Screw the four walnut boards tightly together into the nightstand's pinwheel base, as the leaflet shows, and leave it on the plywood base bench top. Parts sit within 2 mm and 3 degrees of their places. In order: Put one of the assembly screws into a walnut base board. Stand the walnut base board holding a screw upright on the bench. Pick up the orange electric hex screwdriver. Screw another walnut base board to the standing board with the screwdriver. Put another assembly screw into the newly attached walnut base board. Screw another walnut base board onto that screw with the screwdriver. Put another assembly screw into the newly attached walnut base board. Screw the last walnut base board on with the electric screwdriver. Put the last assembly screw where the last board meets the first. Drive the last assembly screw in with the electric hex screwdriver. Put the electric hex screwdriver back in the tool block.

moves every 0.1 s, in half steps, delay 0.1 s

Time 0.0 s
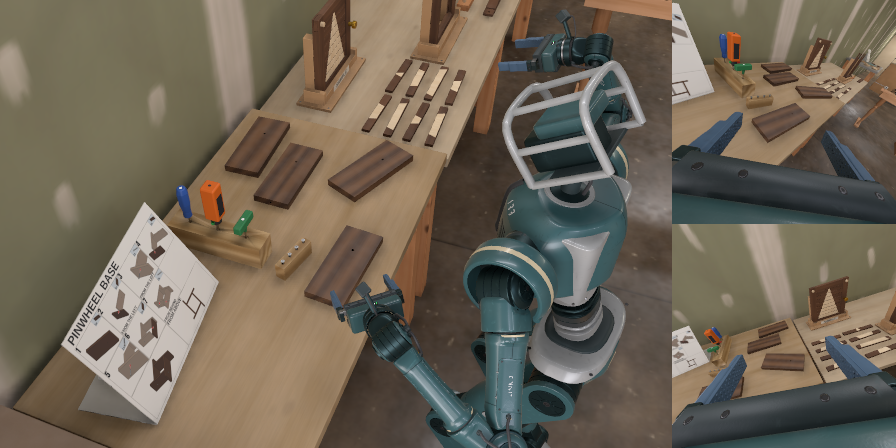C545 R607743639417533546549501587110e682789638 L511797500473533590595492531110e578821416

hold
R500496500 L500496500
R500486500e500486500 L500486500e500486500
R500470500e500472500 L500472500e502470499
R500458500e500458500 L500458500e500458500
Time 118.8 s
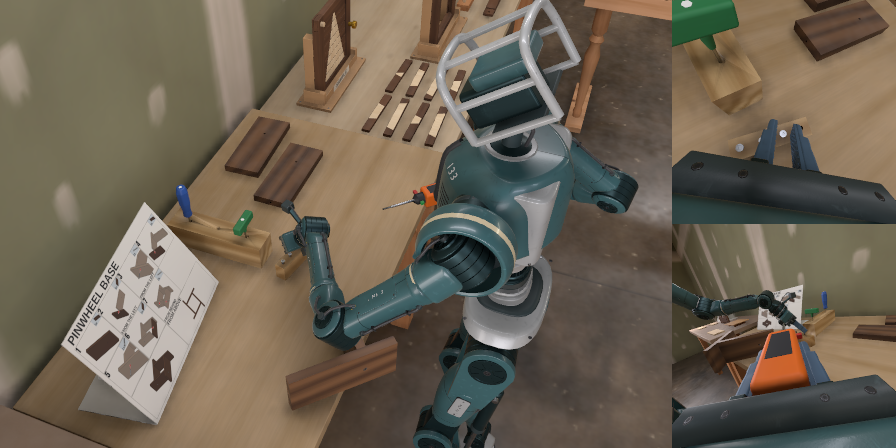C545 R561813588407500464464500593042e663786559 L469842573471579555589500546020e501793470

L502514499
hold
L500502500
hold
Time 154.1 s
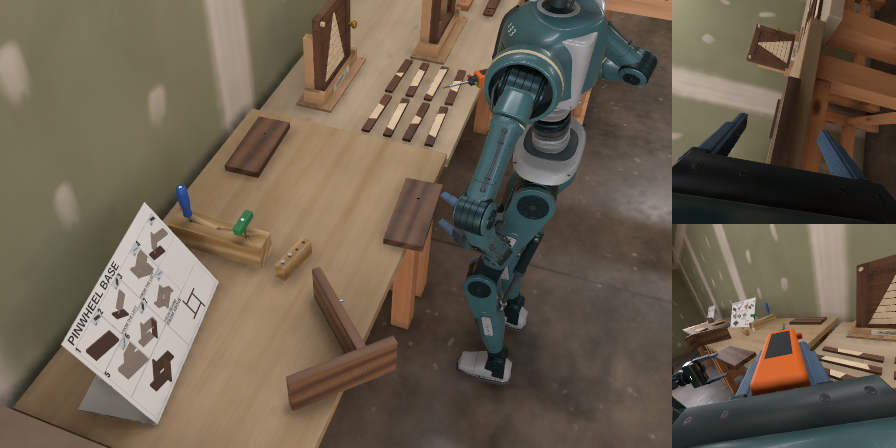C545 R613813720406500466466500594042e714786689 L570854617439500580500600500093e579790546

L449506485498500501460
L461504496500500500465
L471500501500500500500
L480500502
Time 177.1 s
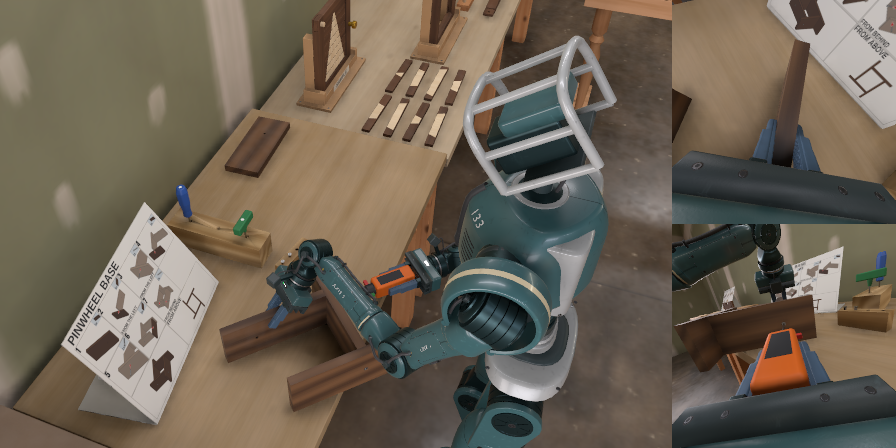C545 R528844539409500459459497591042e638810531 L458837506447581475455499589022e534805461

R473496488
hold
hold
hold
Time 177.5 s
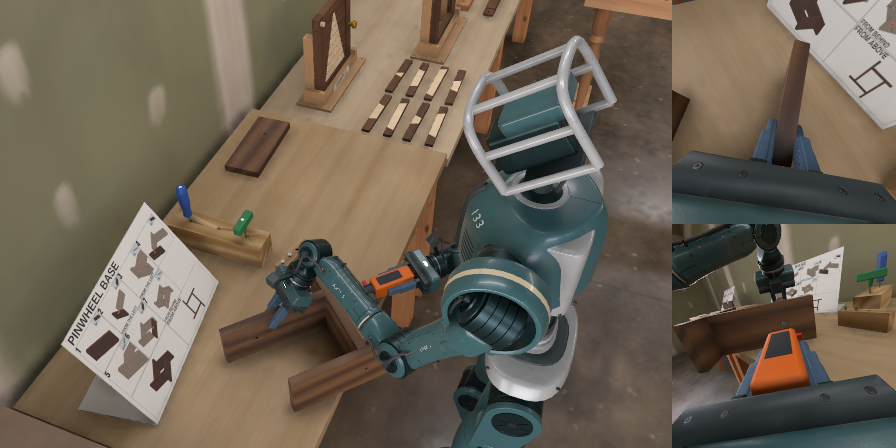C545 R528843539409500459459496591042e638811530 L458837505447581475455499589022e533805461

hold
R483498493492502496500 L517512514505506496500
R490498495495502497500 L514512510503506497500
R493498498495502497500 L509512510501504497500
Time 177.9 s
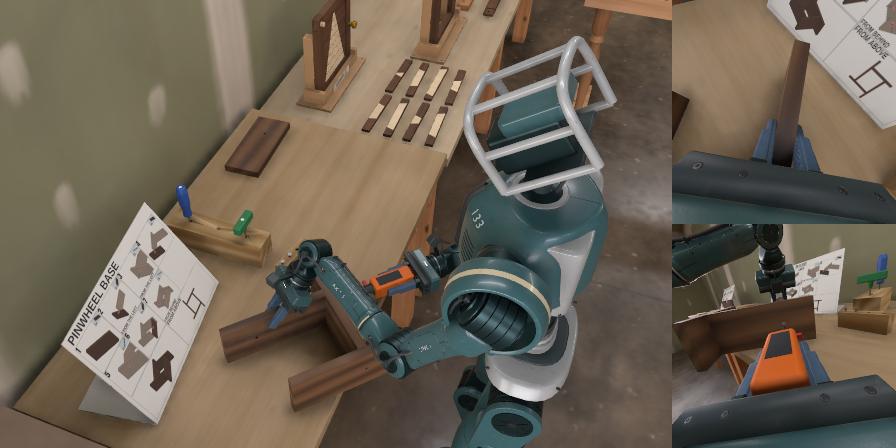C545 R528843539409500459459494591042e638811530 L458837506447581475456499590022e533805461

R496498499497502499500 L507512508499504496500
R498498501500502500500
R500498500
R503498503
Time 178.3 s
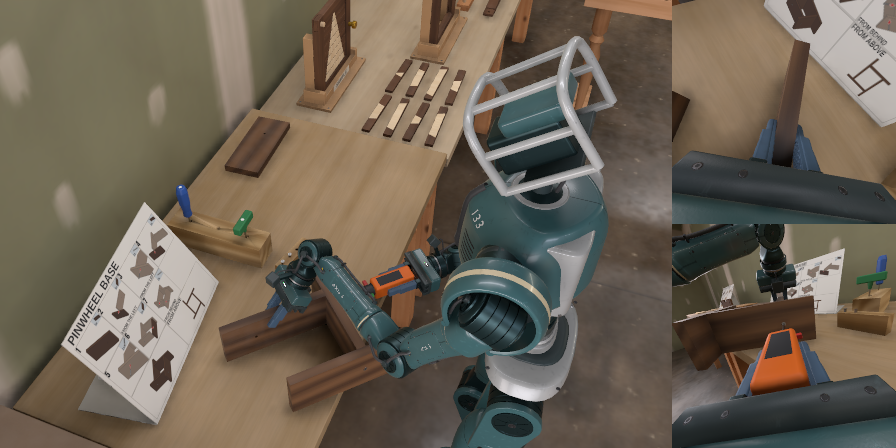C545 R528843539408501460460493591042e638810530 L457837506447581475457499590022e533805462

R506500505
R511500507 L507512502499500498500
R518500511498500501500
R533498517
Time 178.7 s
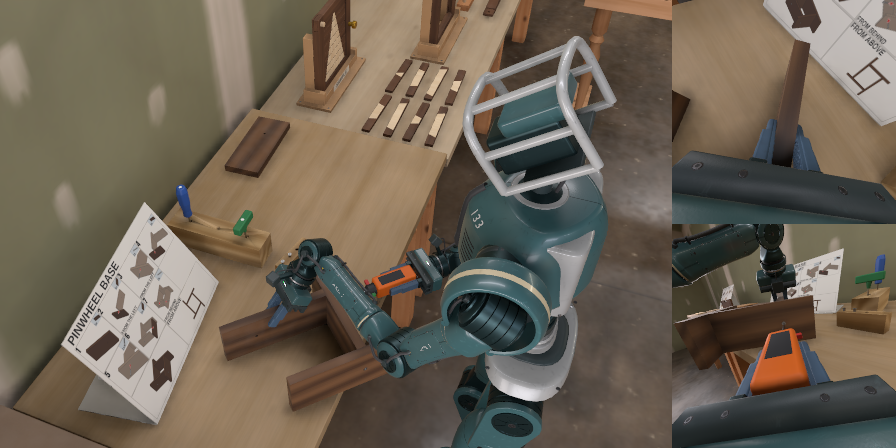C545 R530843540408501460460494592042e640810530 L458837506447581475457499590022e533805462

R546498521 L507512502499502498500
R565492526498500501500 L511510507499508498500
R575480533 L516510512499516498500
R578458534497500499500e556464499 L519508515499524498500
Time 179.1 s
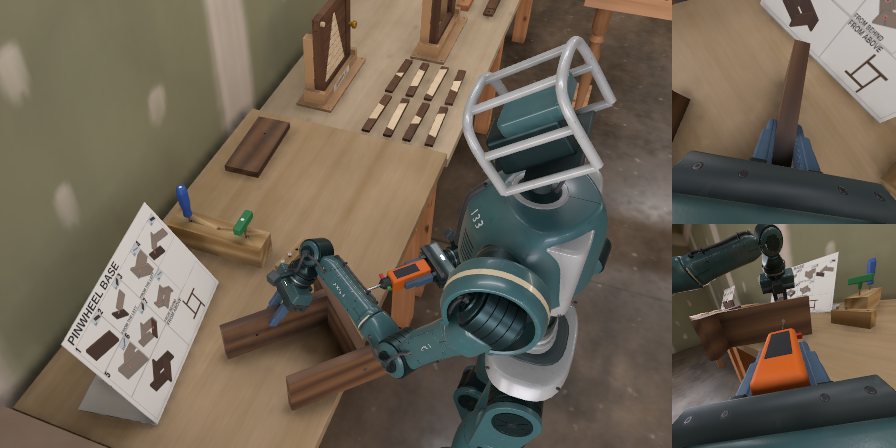C545 R543842546408500460460495592042e648805531 L459837508446581478461499592022e534805461

R573438532 L522506516499530498500
R567424527496500499500 L525506519499534498500
R565422528 L527504521499536498500
R565422526496500499500 L531502518499538498500
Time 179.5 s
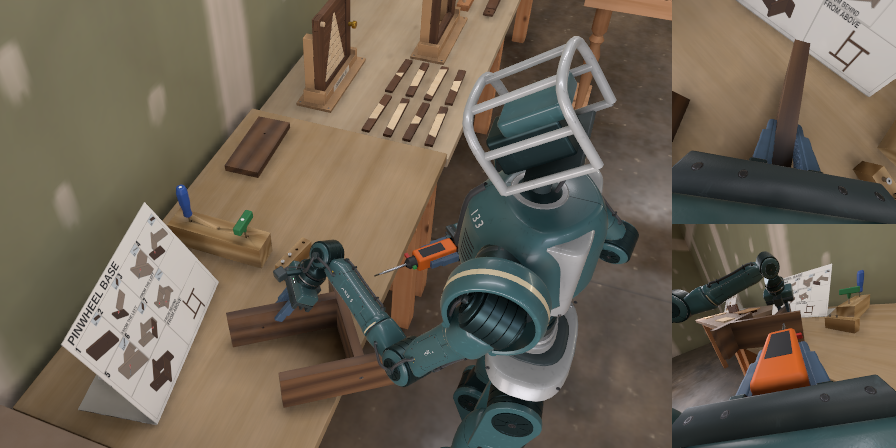C545 R556829551408501460460497592042e658798531 L463837512443581488479500598022e536807458

R560426525 L530500516499538498500
R548438520496500501500 L529500514500536500500
R536454514 L532500515500536500500
R519474509498500501500 L533500513500536500500
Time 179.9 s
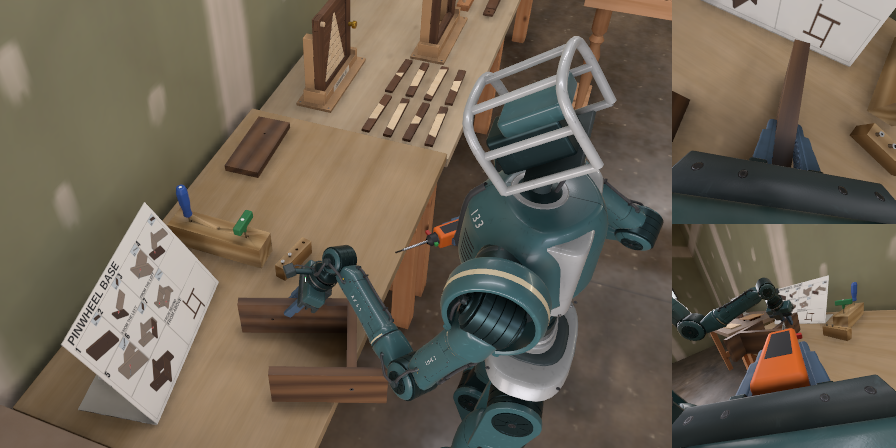C545 R569814557408500460460500592042e670785530 L470837516442581504508500600022e539811450

R507490502 L532500509500536500500
L532498507500536500500e508508466
L532498507500536500500
L533498506500536500500
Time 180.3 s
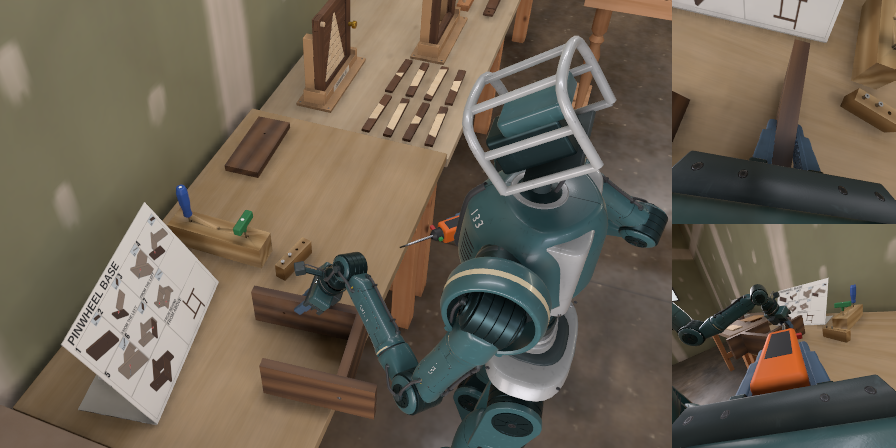C545 R569813557408500460460500592042e670785530 L477837518445581518532500595022e540813443

L534498502500536500500
L534498500500536500500
L533498498500536500500
L533498498500534500500
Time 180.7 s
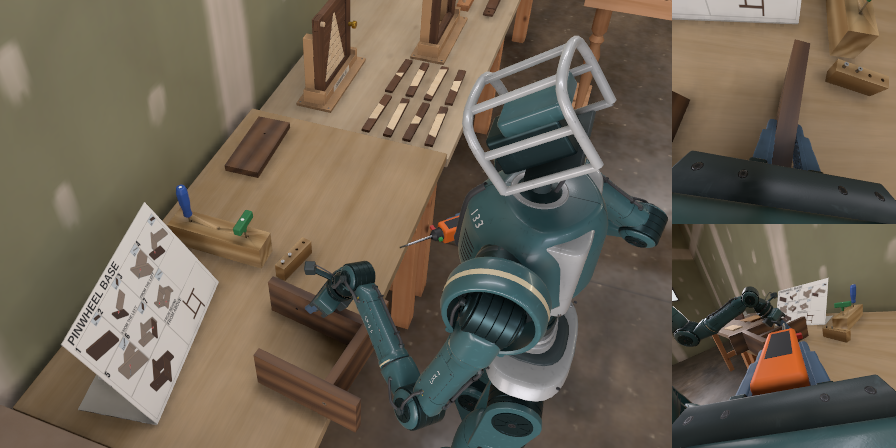C545 R569813557408500460460500592042e670785530 L484837518451582531555500584022e540813434

L534498496502534499500
L536496493503536501500
L535496491503536501500e472482444
L532496490503536501500e456474440
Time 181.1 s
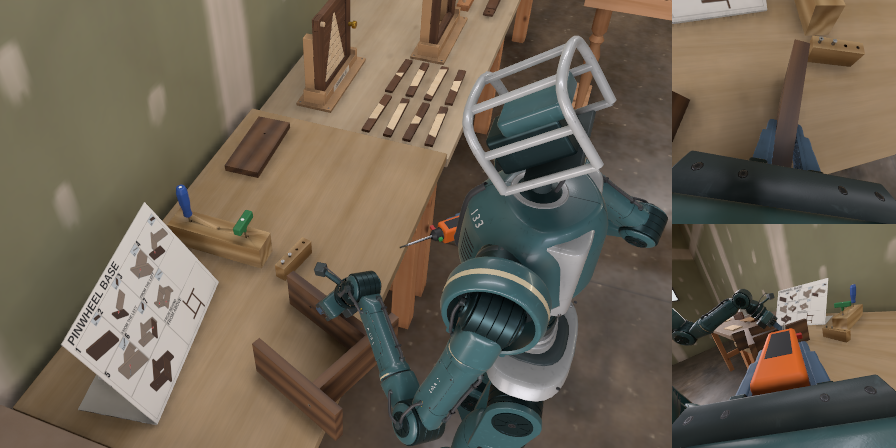C545 R570813557408500460460500592042e670785530 L492837516460582542573501568022e537811424

L532498488502538499500e452468442
L529496487502536499500e455464445
L529498487503534501500e459460450
L524498488502528499500e464464459
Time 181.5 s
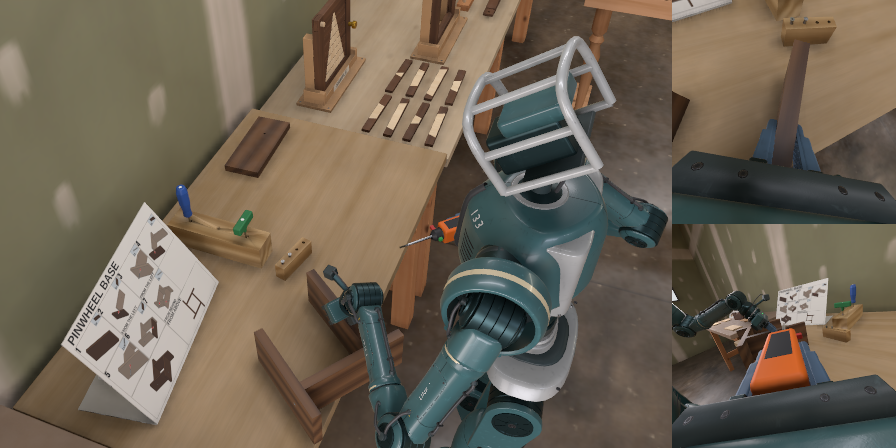C545 R569813557408501460460500592042e670785530 L497837514470582549586500552022e530806416

L518498490502522499500e474472470
L508498493502514499500
hold
L500498500
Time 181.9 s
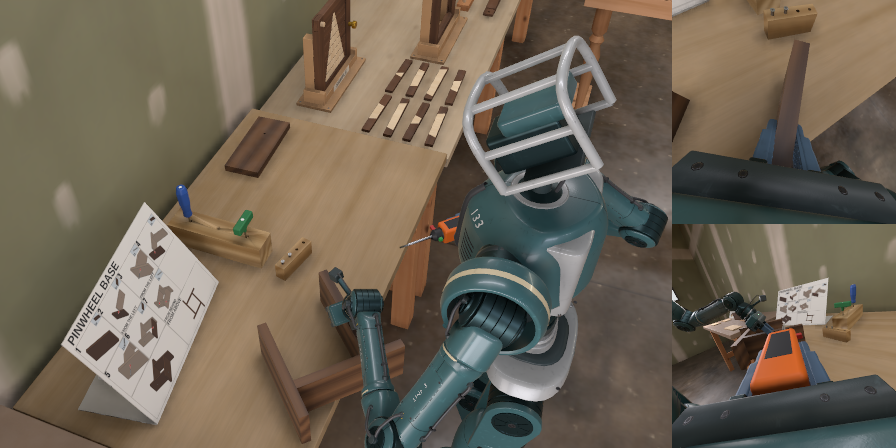C545 R569813557408500460460500592042e670785530 L500837512476582552591500541022e525801410

hold
hold
L498500501502504499510
L498500501502504499508
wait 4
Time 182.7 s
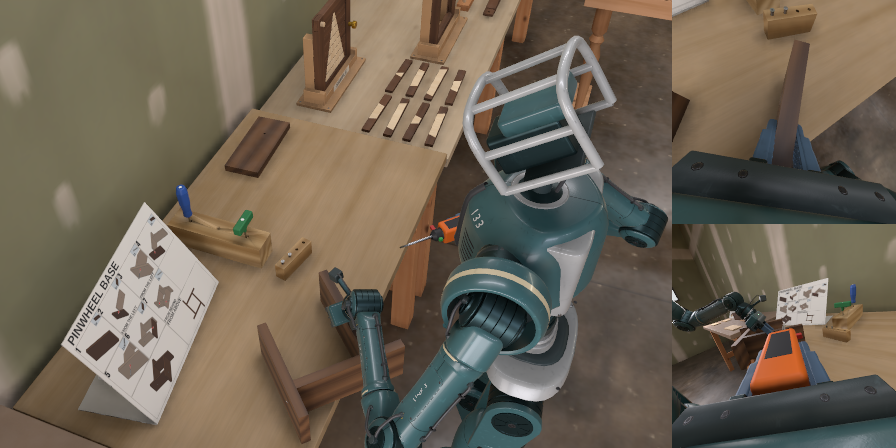C545 R570813557408500460460500592042e670785530 L500837512476581553591500541028e525801409

L500502500500502500500
hold
hold
hold
L501494497
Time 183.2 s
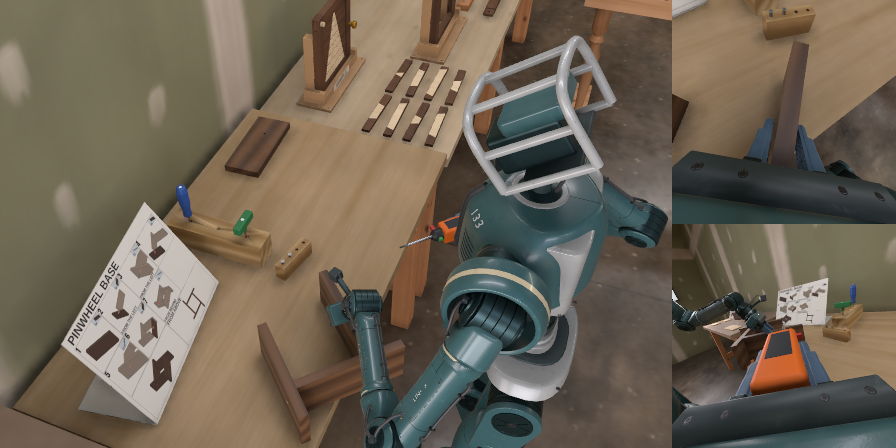C545 R569813557408501460460500592042e670785530 L500837512477581553592500540030e525801409

L503482497e486490496
L503466495e472478492
L502452493e470474493
L493444498
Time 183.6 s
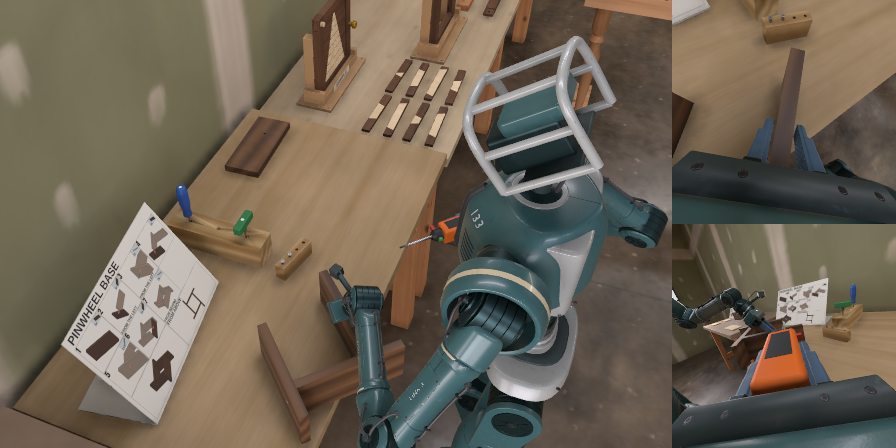C545 R569813557408501460460500592042e670785530 L500831511476581553592500540030e521797408

L478442509500498500500
L456450528500494500500
L437466545500490500500
L426480559501488502500
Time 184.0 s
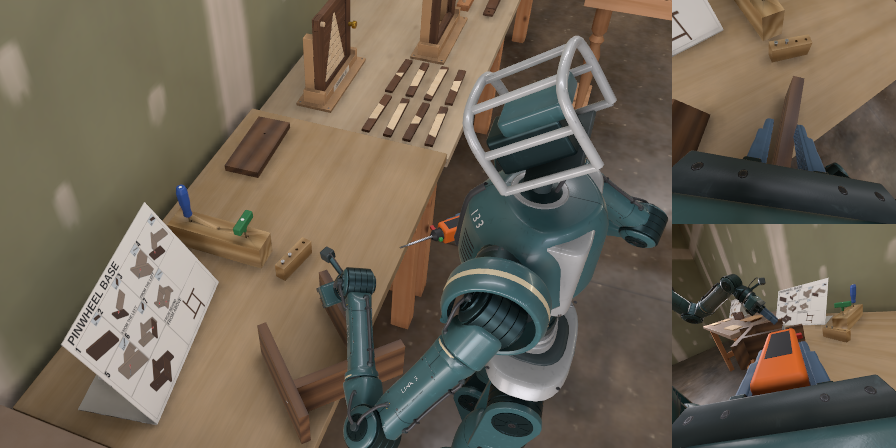C545 R569813557408501460460500592042e670785530 L494821515475581553590500543030e516795412

L424486564503486501500e475498575
L427492569503484501500e483500581
L434500575503480501500
L454516575503476503500
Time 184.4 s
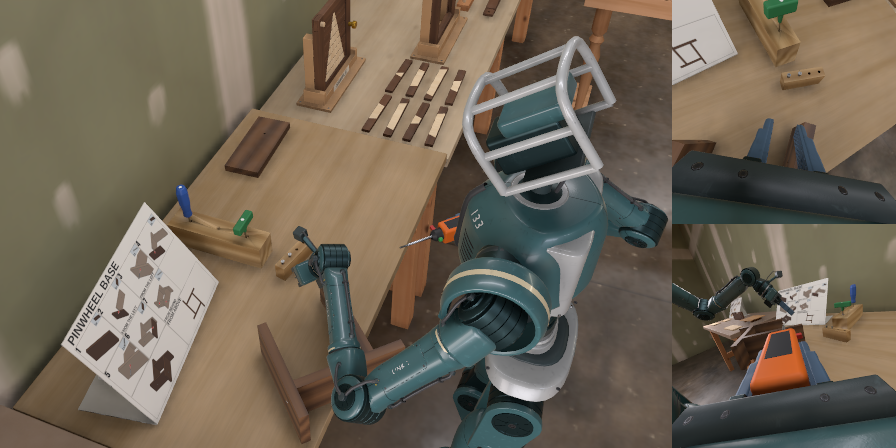C545 R569813557408501460460500592042e670785530 L479819529469581550585500552030e510794428

L484538568503472503500
L510546551503476503500
L526542530503482501500
L524530511503490501500
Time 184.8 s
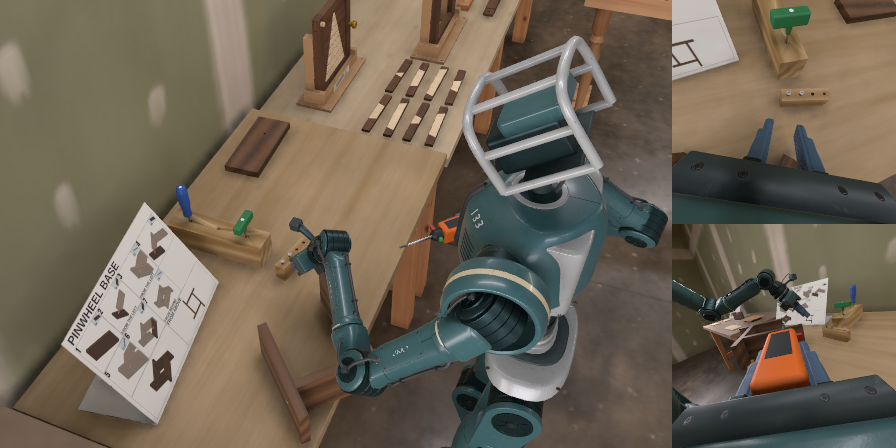C545 R569813557408501460460500592042e670785530 L477827542459579545574500567030e514797445

L513514502501496502500
hold
hold
hold
B502498499
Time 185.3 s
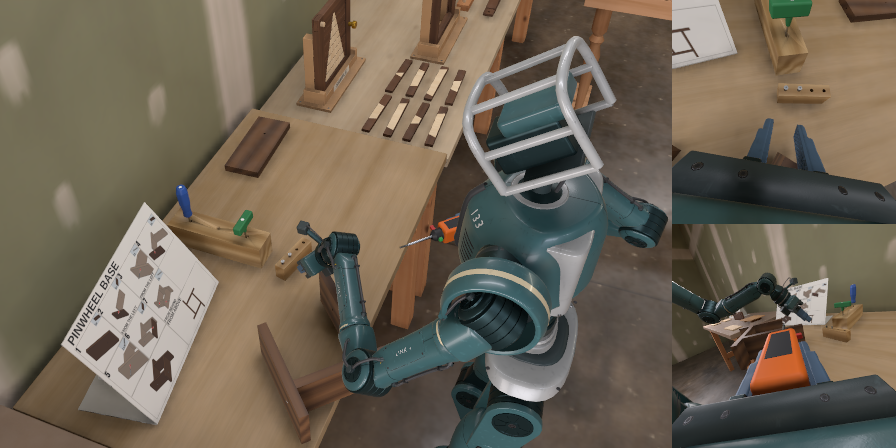C545 R569813557408500460460500592042e670785530 L478829542458579545573500569030e515798445

B510491497
B519483495
L497502505 B527475493
B531472492
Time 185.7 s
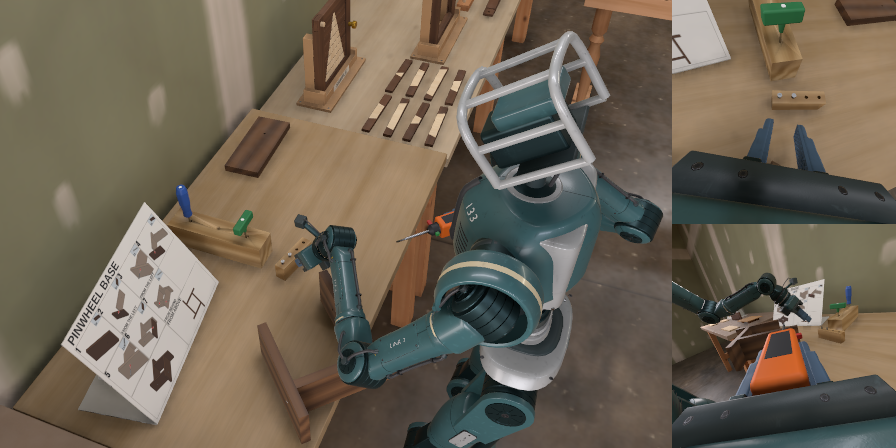C545 R566813565408501462462500592042e667785538 L475829552458579545574500568030e511798454

B530473492
B524478494
B514487496
hold
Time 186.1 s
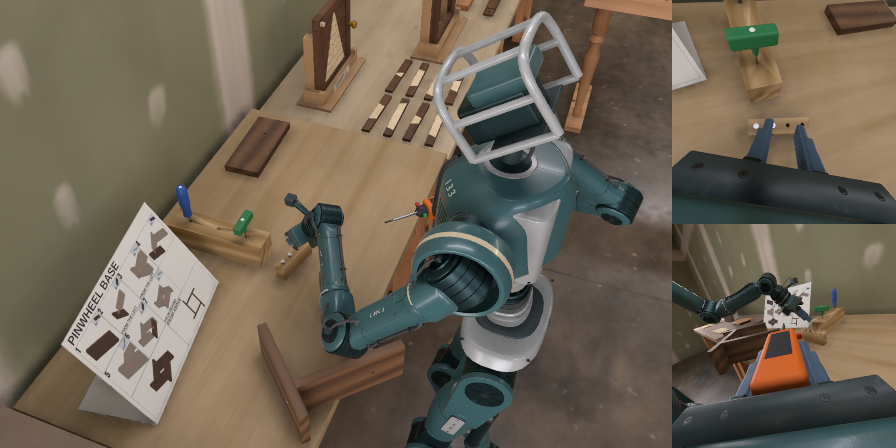C545 R561813579407501463463500593042e662785549 L470829568459579546575500566030e504798469

hold
hold
hold
hold
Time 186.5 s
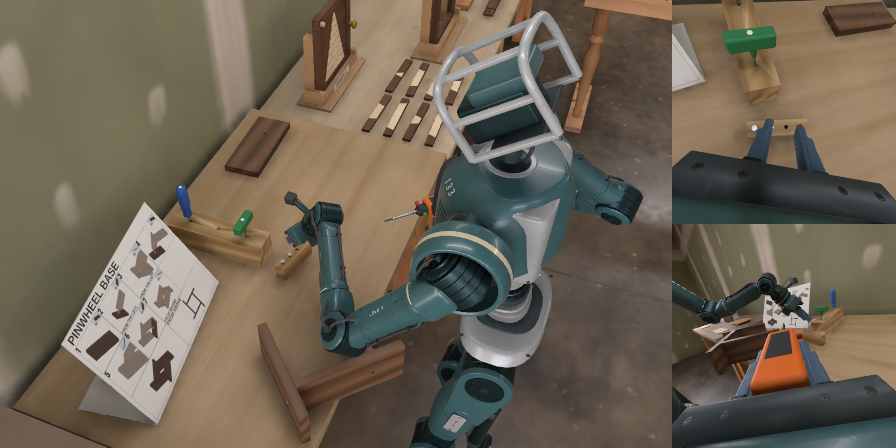C545 R562813578407501463463500593042e662785549 L470829567459579546575500566030e504798468

hold
hold
L489508499
L479516498
L472518498
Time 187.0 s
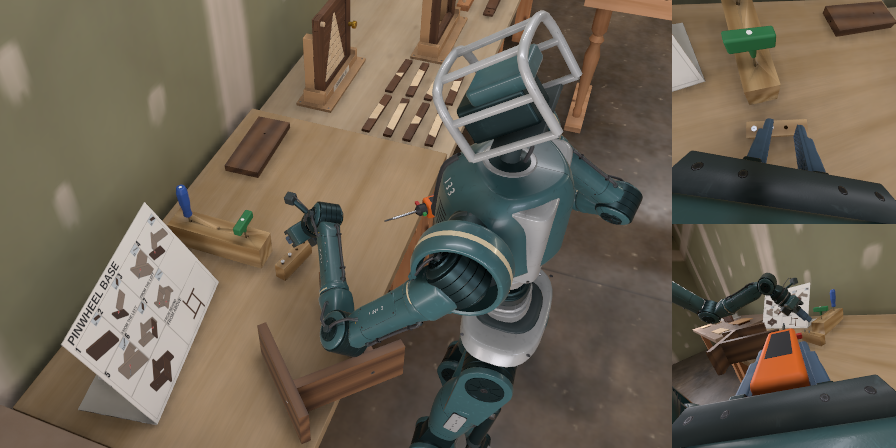C545 R562813578407500463463500593042e662785549 L469830567459579546575500566030e504798468

L474516498
L483510499
hold
hold
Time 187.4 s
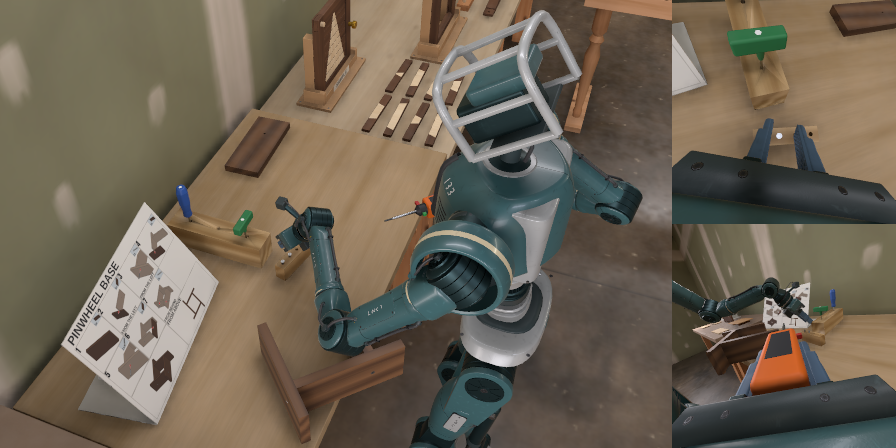C545 R562813578407501463463500593042e662785549 L465832567459579546575500566030e503797468

hold
hold
L501518497500500500490
L503534497
L503540497
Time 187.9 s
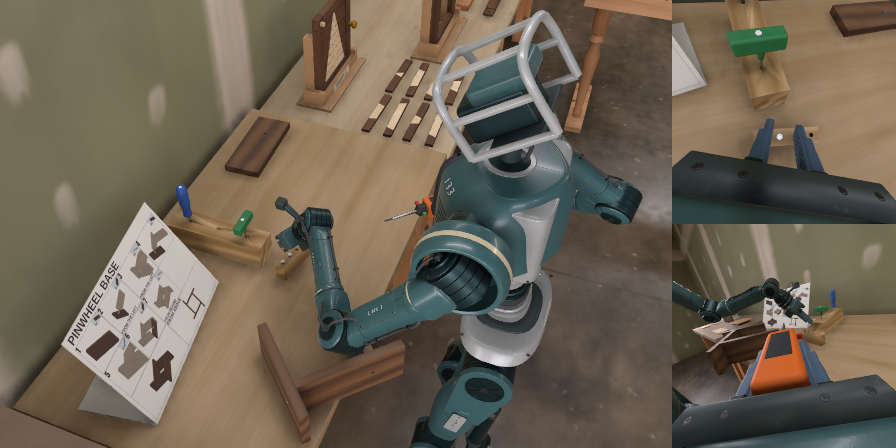C545 R562813578407501463463500593042e662785549 L464834567459579546575500566023e503797468

L502534499
L502526499
L500518500
L500514500
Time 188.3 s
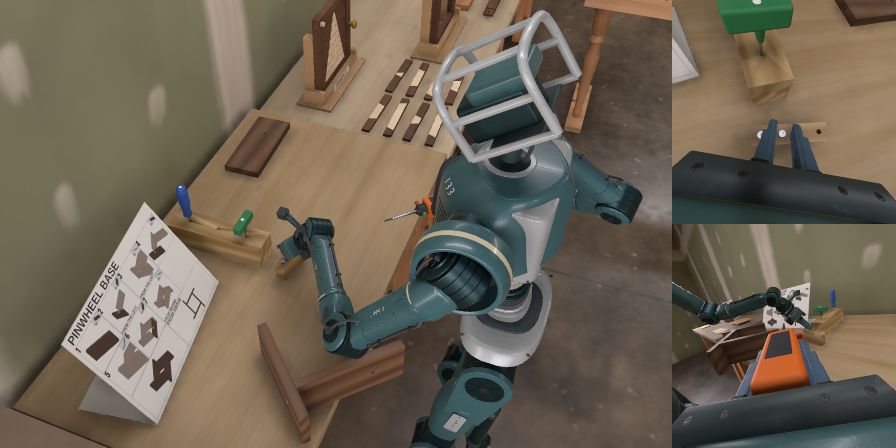C545 R562813578407501463463500593042e662785549 L465841566459579546575500566020e505799468

L500514500
hold
hold
hold
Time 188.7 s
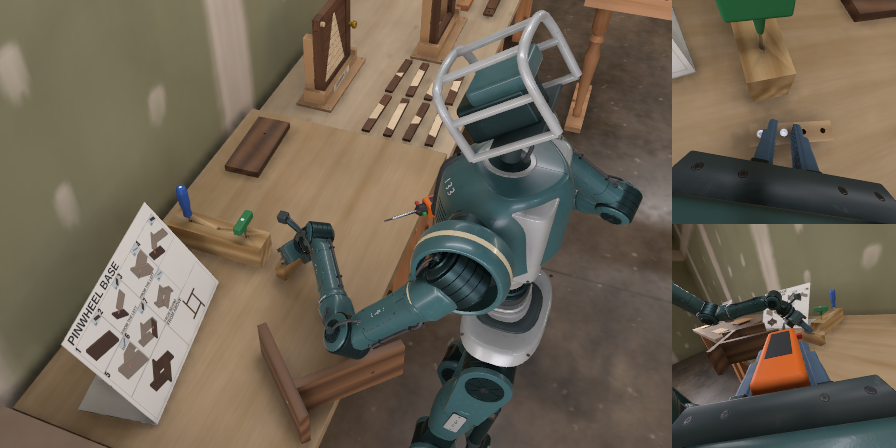C545 R562813578407501463463500593042e662785549 L465844566459579546575500566020e506799468

L500500500500500500480
hold
hold
hold
hold
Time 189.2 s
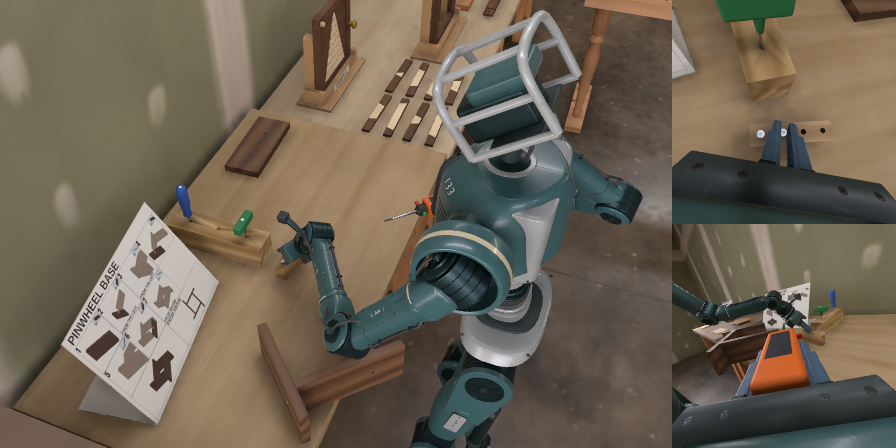C545 R562813578407501463463500593042e662785549 L465844566459579546575501566008e506799468

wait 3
L500488500
L500472500
L499454498
L501446496
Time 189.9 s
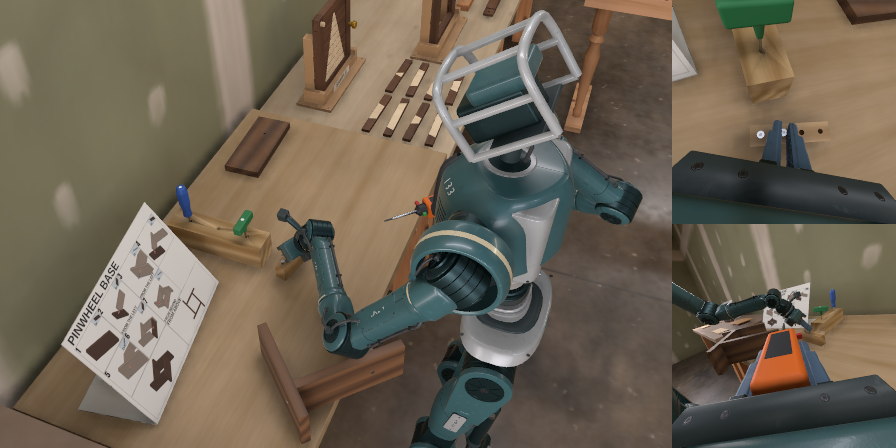C545 R562813578407501463463500593042e662785549 L465841566459579546575500566008e505799468

L502444487492506502500e484488497
L505450477483510507500
L506460467479514513500
L506470460475518514500
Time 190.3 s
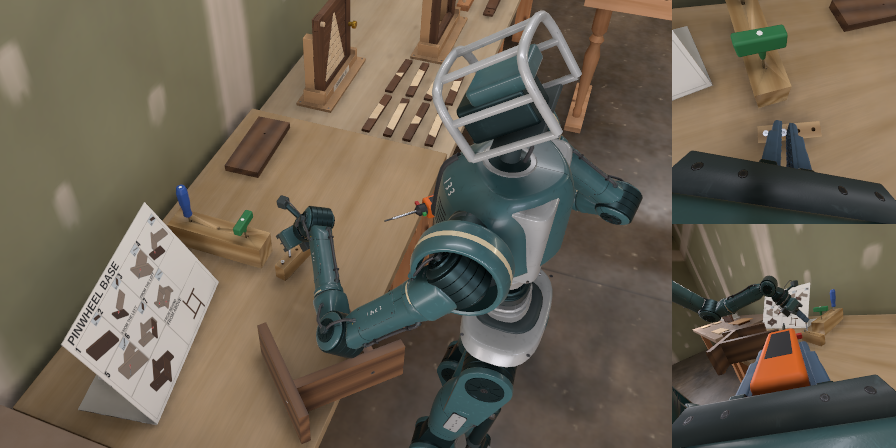C545 R562813578407500463463500593042e662785549 L466828563458580542578508562008e500795466

L507480456471520515500
L507482456471520515500
L510484457471520515500
L508484458471518515500e474470485
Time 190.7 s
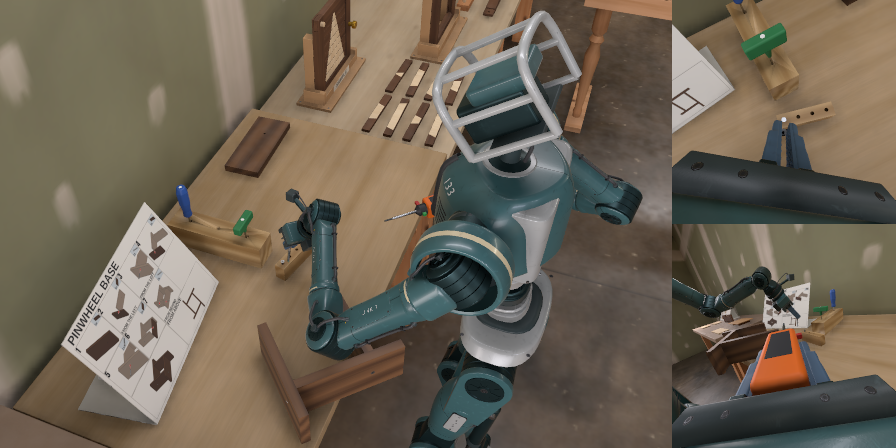C545 R562813578407500463463500593042e662785549 L467824555455583533583526549008e497792463

L508484458471518515500e468460485
L507486456471520515500e465454484
L507488456471520515500e465452484
L508488458473520515500e469452487
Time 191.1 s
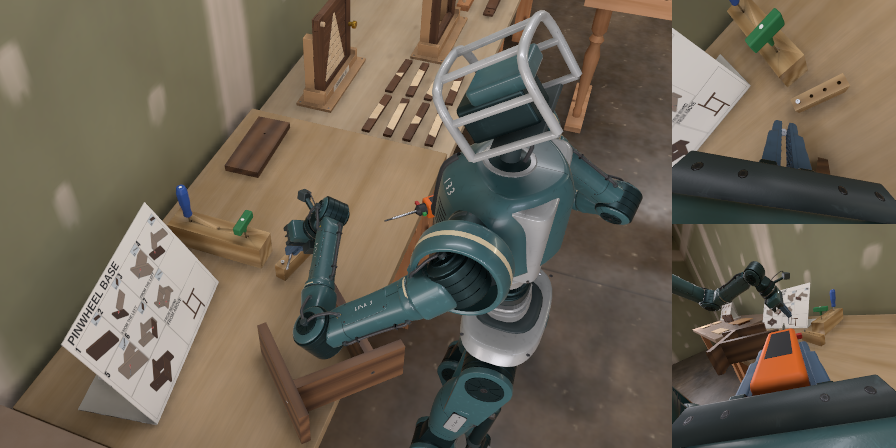C545 R562813578407501463463500593042e662785549 L469820545448583521585546527008e489782459

L508490458473518515500e472450490
L508490458471518515500e475450493
L507490456471520515500e477450495
L507492456471520515500e478450496
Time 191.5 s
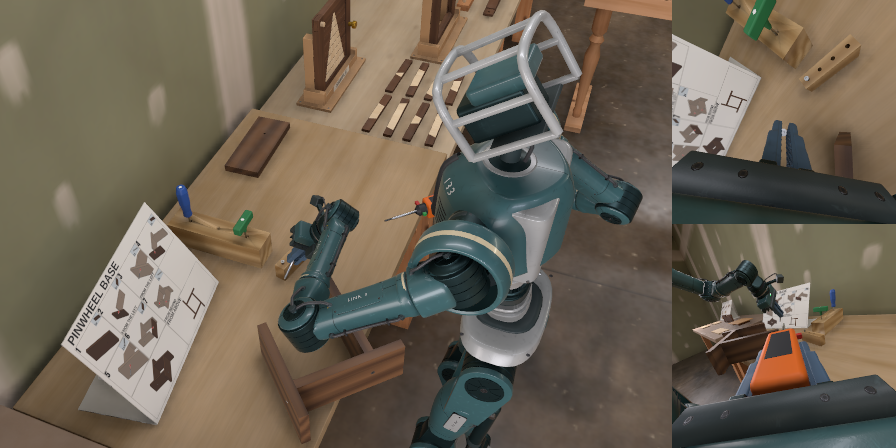C545 R562813578407501463463500593042e662785549 L470818537442580513582557508008e485774457

L506494458473518515500e481452500
L506494458471518515500e482452503
L508496458471518515500e485454505
L508498458471520515500e487454506
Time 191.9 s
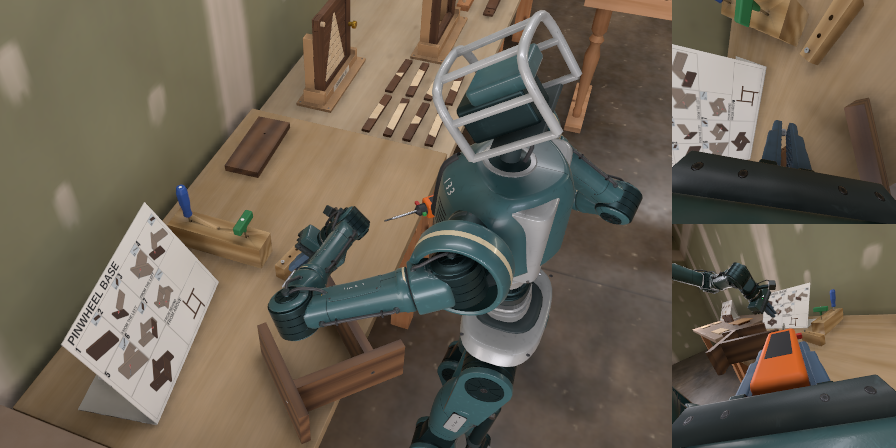C545 R562813578407500463463500593042e662785549 L472817528435575506574565484008e480763457

L508498458473520515500e490456509
L506498458473518515500e492456515
L506500460473518515500e494458521
L506500460471518515500e495460525
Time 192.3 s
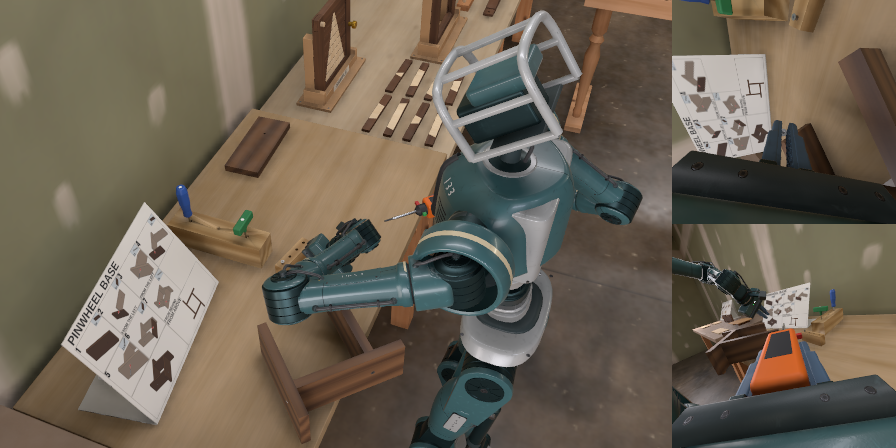C545 R562813578407500463463500593042e662785549 L474816519427568501562568461008e478754458

L508502458471518515500e496460526
L508504460471520515500e498460534
L506506460473518515500e503472537
L505506463475516514500e504482532
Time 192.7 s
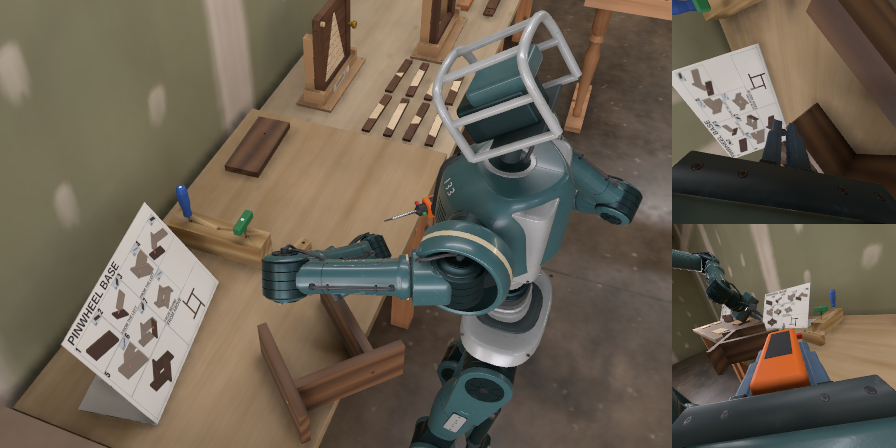C545 R562813578407500463463500593042e662785549 L475817510419558499546563437008e477744466

L506506471478514511500e504484532
L505506477484510509500e504484534
L502502487491506505500e505490523
hold
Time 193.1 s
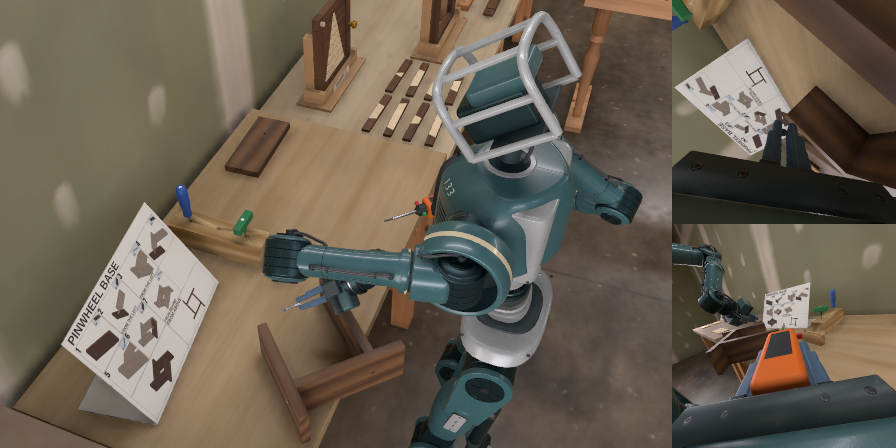C545 R562813578407501463463500593042e662785549 L476818504414552499535556425008e478741471

hold
hold
hold
B498497500
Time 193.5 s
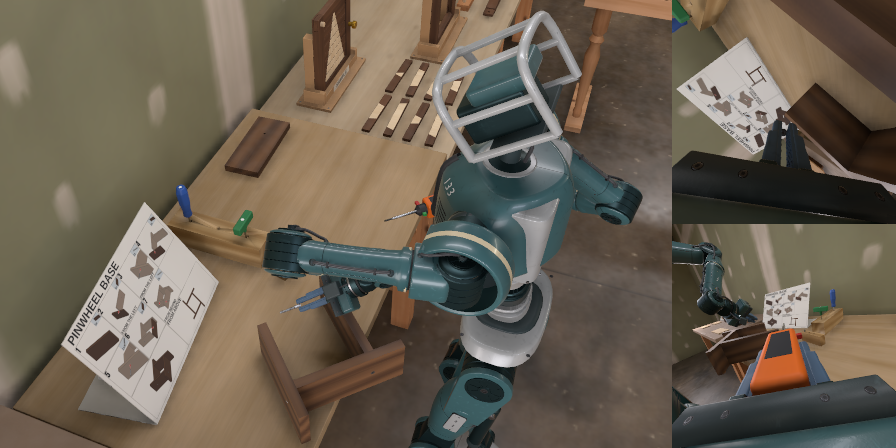C545 R562813578407501463463500593042e662785549 L476818504414551499534556424008e478741472

B494491500
B490483499
B487477499
B484472499
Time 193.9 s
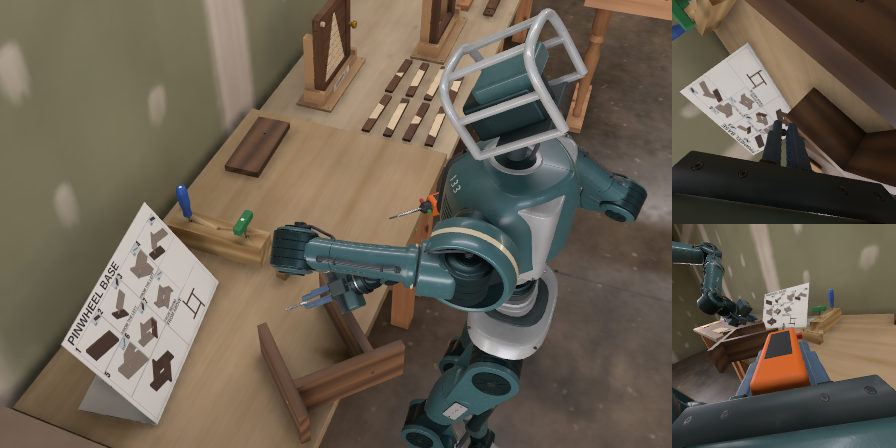C545 R568813583407501464464500593042e668785553 L482818508414551499534556424008e484741476

B482469499
L502500499 B480466499
B480465499
B480465498
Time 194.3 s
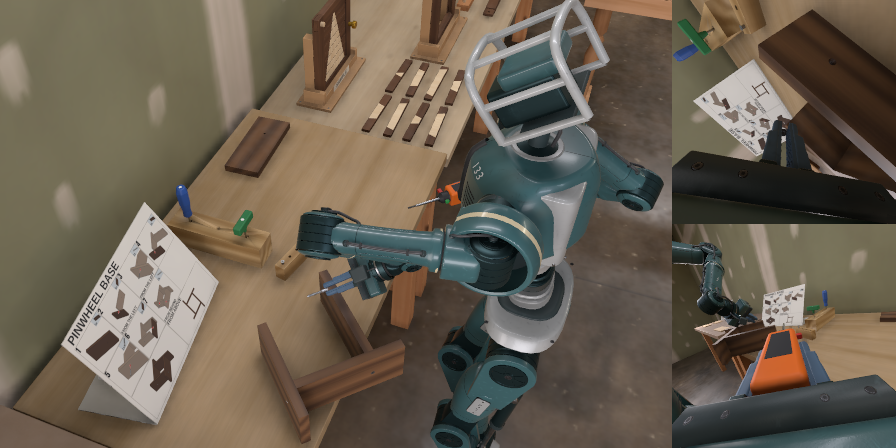C545 R579813591407501464464500593042e677785560 L493818517414551499534556424008e493741484

B481467498
B483471499
B486475499
B489481499
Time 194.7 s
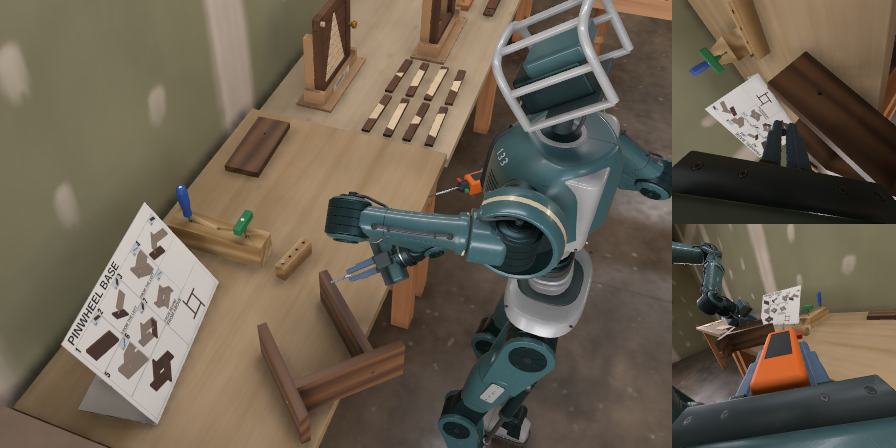C545 R592813601407500464464500593042e690785569 L506818527414551499534556424008e506741494

B493487500
B497494500
hold
hold
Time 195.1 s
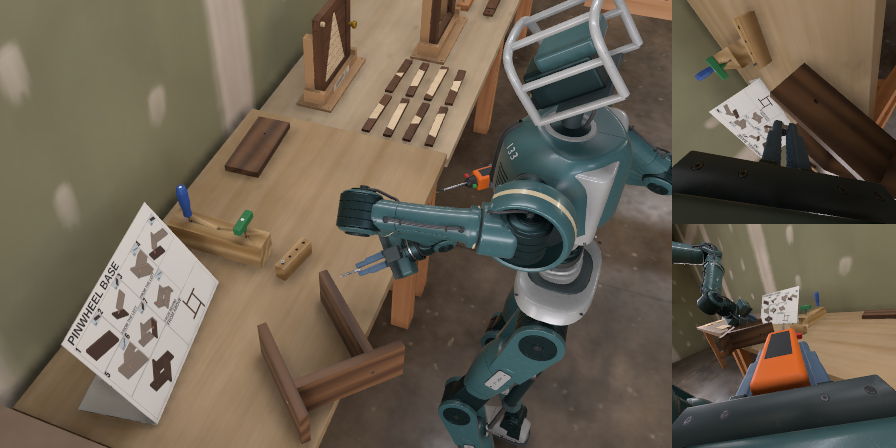C545 R597813604407500464464500593042e696785573 L510818530414551500533556424008e512741498

hold
hold
L509522503
L518548505
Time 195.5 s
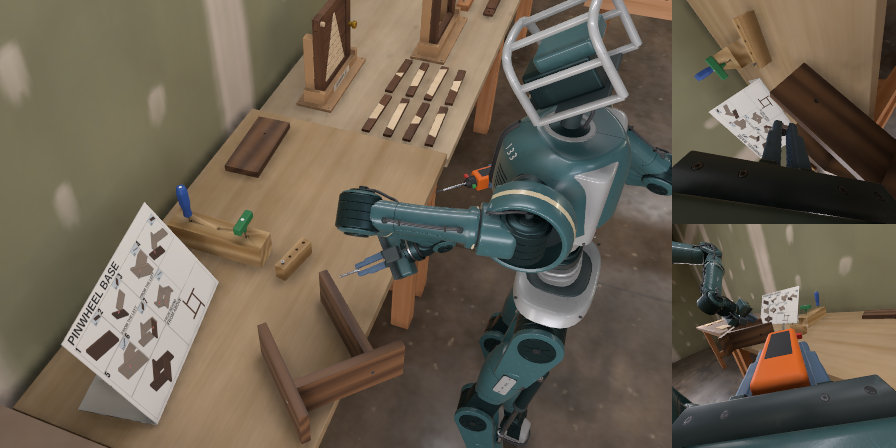C545 R596813604407500464464500593042e696785573 L510818530414551500534556424008e512741498

L530572507
L535586510500498500500
L538594509
L532588507
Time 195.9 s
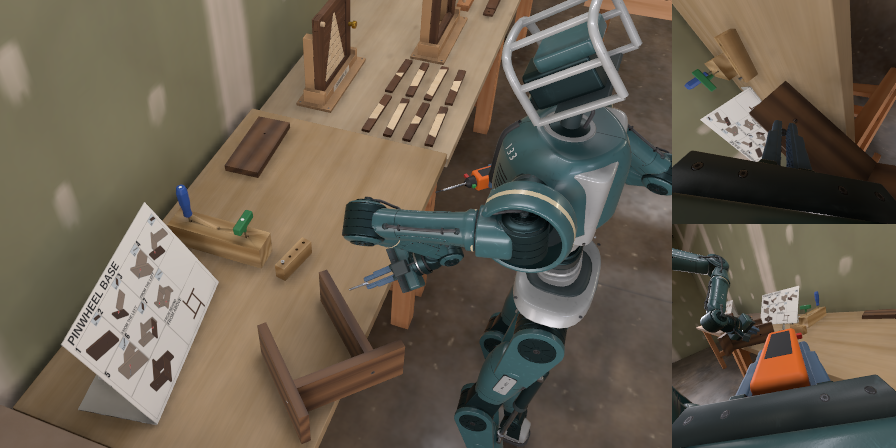C545 R596813604407501464464500593042e696785573 L516834532414551498534556424008e515754505

L501556496502500499500
L472522486
L471504486
hold
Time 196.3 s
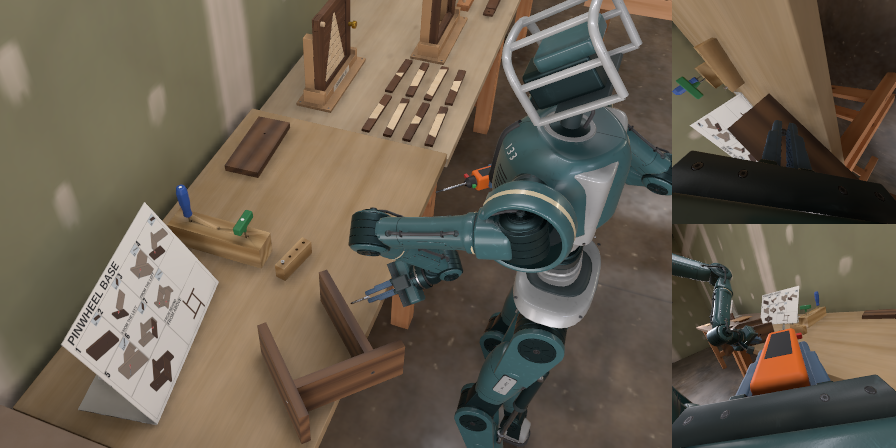C545 R596813604407501464464500593042e696785573 L515844530414551499534556425008e518764507

hold
hold
hold
L491496497500500500509
L483494493500498500500
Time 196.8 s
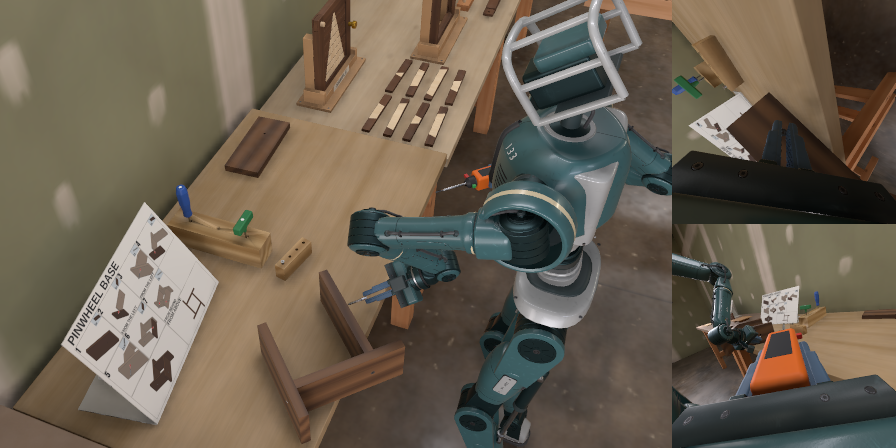C545 R596813604407501464464500593042e696785573 L514844530414551499534556425008e517762506

L483496493e492494482
L488498495500500500509e494500481
L490500495
L491500497
